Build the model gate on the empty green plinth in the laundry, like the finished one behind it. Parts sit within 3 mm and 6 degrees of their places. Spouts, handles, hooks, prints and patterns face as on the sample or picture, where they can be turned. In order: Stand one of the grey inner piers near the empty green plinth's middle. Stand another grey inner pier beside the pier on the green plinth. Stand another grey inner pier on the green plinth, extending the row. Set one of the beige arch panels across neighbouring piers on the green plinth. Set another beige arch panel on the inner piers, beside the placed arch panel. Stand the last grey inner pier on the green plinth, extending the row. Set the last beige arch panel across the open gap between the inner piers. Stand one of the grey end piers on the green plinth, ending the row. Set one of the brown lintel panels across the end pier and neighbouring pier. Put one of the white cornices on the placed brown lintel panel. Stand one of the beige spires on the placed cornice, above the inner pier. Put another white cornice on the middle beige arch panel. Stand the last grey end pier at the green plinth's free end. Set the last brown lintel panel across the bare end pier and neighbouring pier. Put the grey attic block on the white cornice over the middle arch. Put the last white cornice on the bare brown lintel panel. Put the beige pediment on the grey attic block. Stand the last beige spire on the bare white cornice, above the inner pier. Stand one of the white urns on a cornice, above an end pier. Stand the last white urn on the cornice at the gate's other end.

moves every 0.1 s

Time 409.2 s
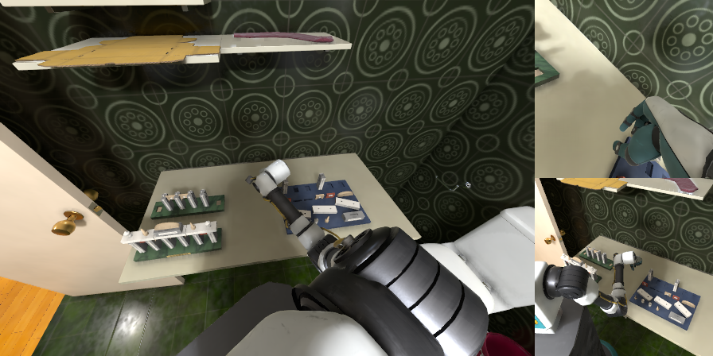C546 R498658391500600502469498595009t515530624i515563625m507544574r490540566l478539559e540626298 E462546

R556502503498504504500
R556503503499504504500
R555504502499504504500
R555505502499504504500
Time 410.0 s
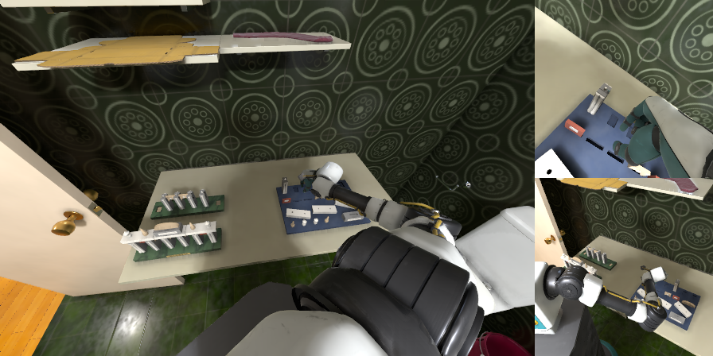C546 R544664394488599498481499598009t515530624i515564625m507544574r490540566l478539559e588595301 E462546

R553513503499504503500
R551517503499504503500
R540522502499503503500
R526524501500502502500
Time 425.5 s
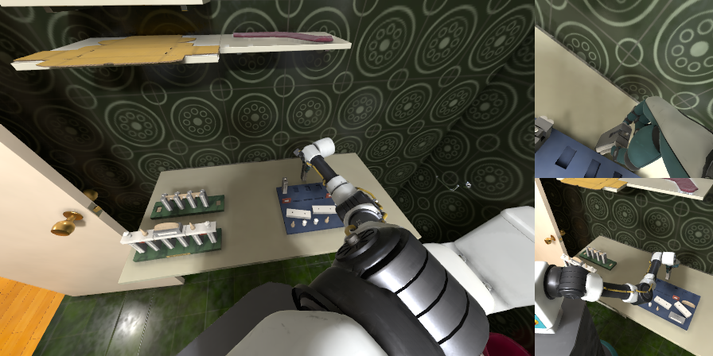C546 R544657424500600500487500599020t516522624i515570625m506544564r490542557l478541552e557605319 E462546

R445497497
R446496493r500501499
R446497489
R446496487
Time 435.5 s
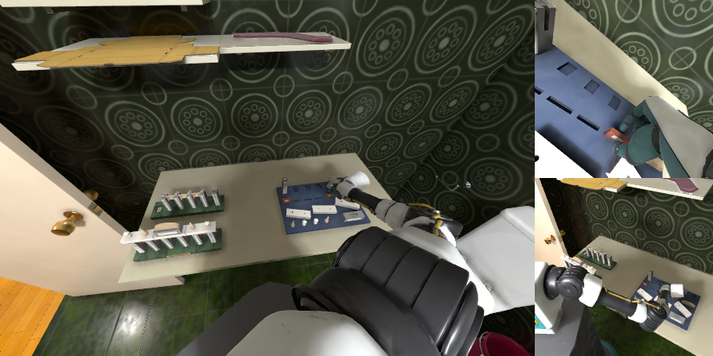C546 R579679397500600500486500599009t515530625i516564626m506544574r490540566l479539560e588595300 E462546

R499498499500500500500
hold
Rt500506500i500494500
R498499499
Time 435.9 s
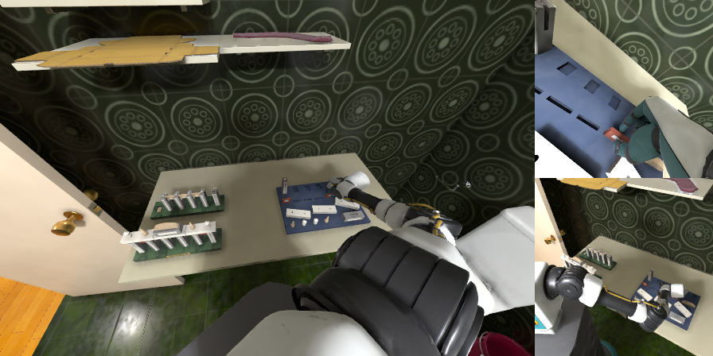C546 R579679397500600500486500599005t515533625i515561626m506544574r490540566l479539560e588595301 E462546

R498500498t500506500i501493500
Rt500506500i501493500
Rt500505500i501494500
Rt500503499i501496499
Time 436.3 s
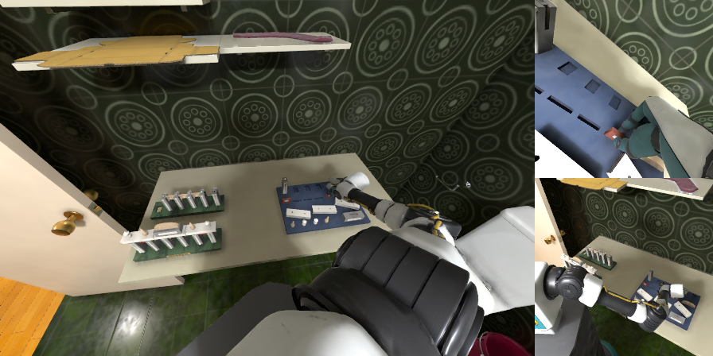C546 R579679397500600500486500599000t515537625i516556627m506544574r490540566l479539560e588595300 E462546

Rt500507497i501492496m500500499r500501498l500500499
Rt501512495i502489495m500500497r500500497l501500497
R499496499t501513495i502489495r500500497
R499491499m500500497r500500497l501501497
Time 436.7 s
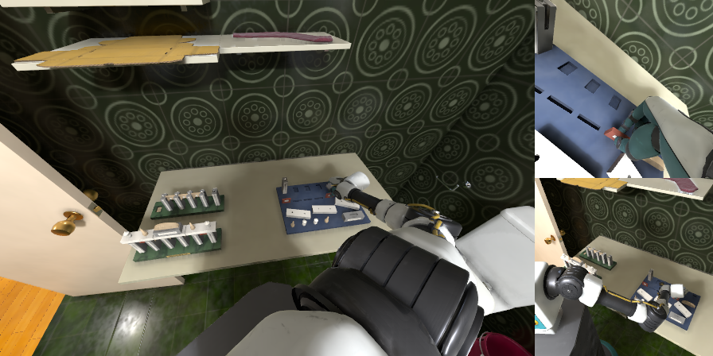C546 R579679397500600500486500599000t515538624i517555626m506544571r490540563l479539557e588595300 E462546

R496486499i502488495m500500497r500500497
R491483498m500500497r500500497l500500498
R478481497m500500497r500500497l500500498
R463480496
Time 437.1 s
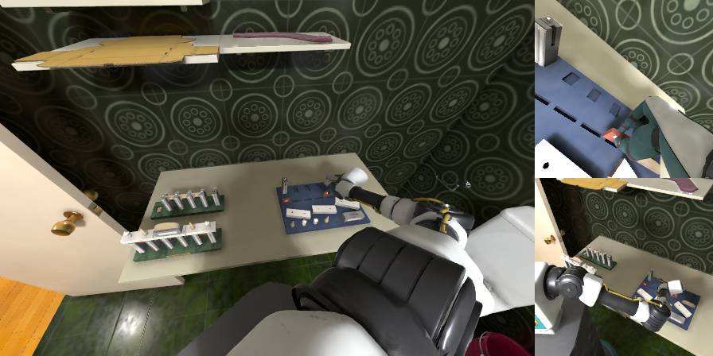C546 R573673397500600500486500599000t515538624i517555625m506544567r490540560l479540554e591590301 E462546

R451481496500501500500i501488496m500500497r500501497l500501498
R446482496
R444484495t502510497m500500497l500501498
R445485495501500500500m500501498r499501499
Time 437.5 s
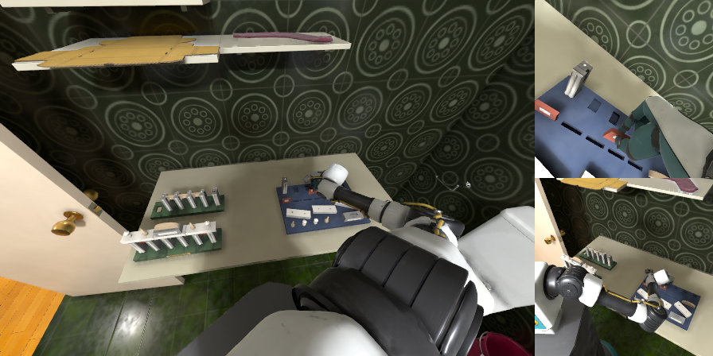C546 R554667396500600500487500599000t515538624i516555626m506544565r490541557l478541552e589594300 E462546

R445486495
R445486496
R444486496500501500500t502511496m500500499r500501499l500501499
R444487496
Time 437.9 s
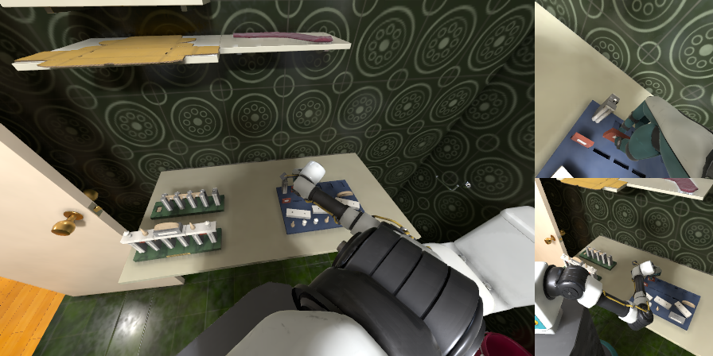C546 R529661394500600501488499599000t515538624i516555626m506545563r490542556l478542551e575610299 E462546

R444488496
R444488496
R444488495
R444488495501501500500
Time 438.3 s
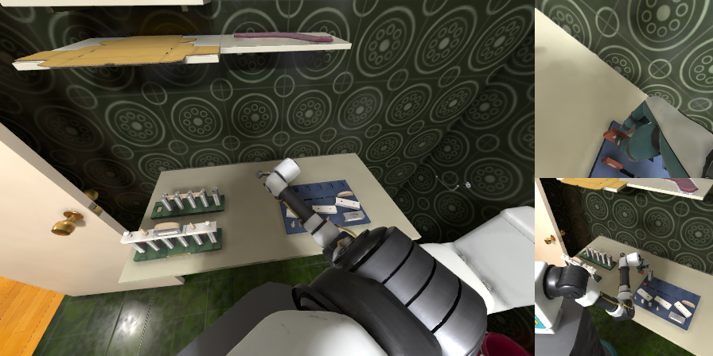C546 R506656392500600501489499599000t515538624i516555626m506545563r490542556l478542551e550623299 E462546

R444488495
R445488495
R445489496
R445489496
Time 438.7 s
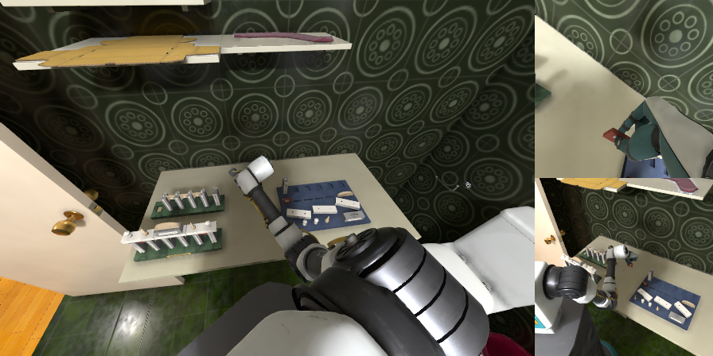C546 R483652391500600502489498599000t515538624i516555626m506545563r490542556l478542551e524627298 E462546

R445489495501501500500
R446490495
R445490495
R445490495
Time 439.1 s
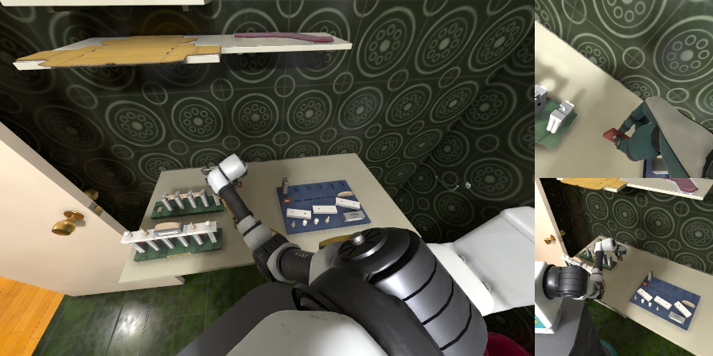C546 R460648390500600503490497599000t515538624i516555626m506545563r490542556l478542551e502622297 E462546

R444492495501501501500
R444493494
R446496494
R449500495
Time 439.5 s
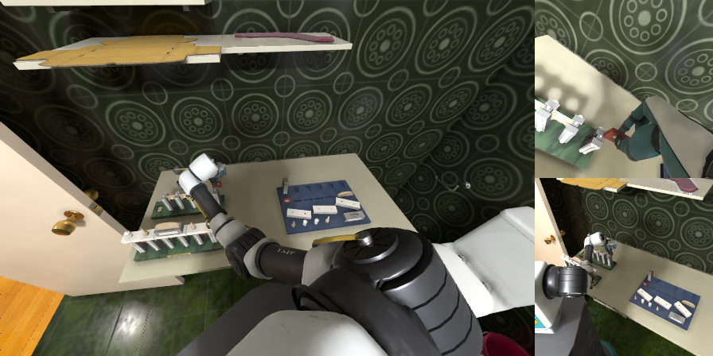C546 R437647388500600503491497600000t515538624i516555626m506545563r490542556l478542551e486613297 E462546

R459505496
R475508497
R491508498
R498504498t503511497r500501500
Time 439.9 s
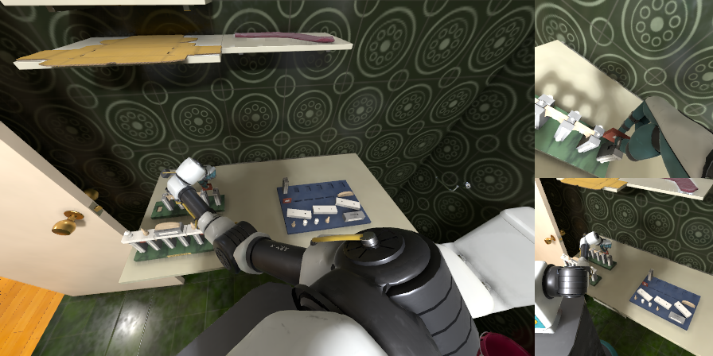C546 R428650388500600503491497600000t515538624i516555626m506545563r490542556l478542551e479608298 E462546

hold
hold
hold
R500503499
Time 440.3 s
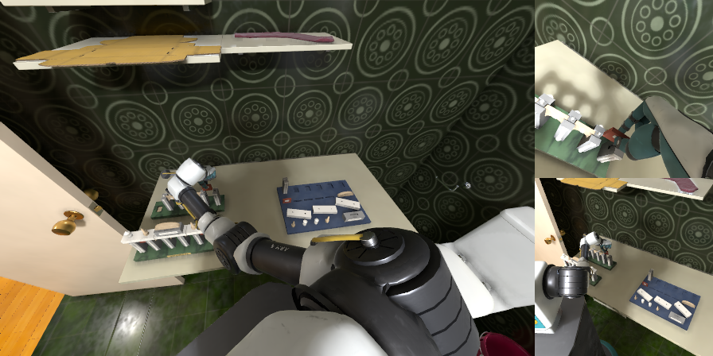C546 R428650388499600503491497600000t516538624i516555626m506545563r490543556l478542550e479608298 E462546

R500508499
R501508499
R501504499
hold
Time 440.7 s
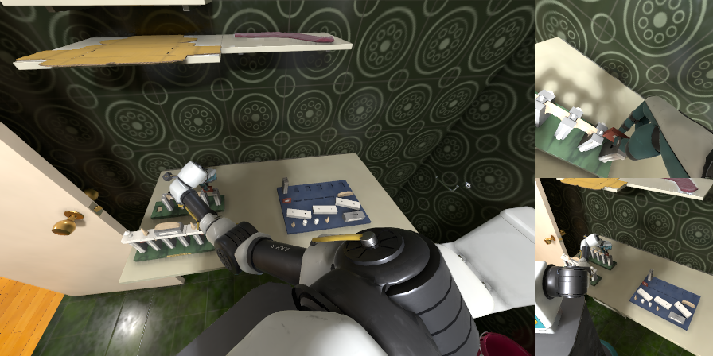C546 R428654388499600503491497600000t516538624i516555626m506545563r490543556l478542550e480608298 E462546

R500499498
hold
hold
R499502499
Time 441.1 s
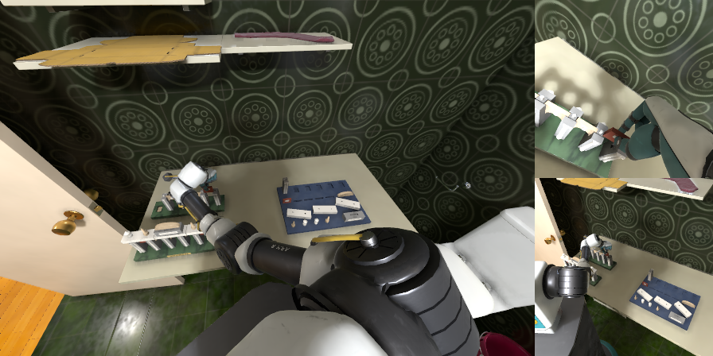C546 R428654388499600503491497600000t516538624i516555626m506545563r490543556l478542550e480608298 E462546

R500506499
R500509499
R500511498
R500510498
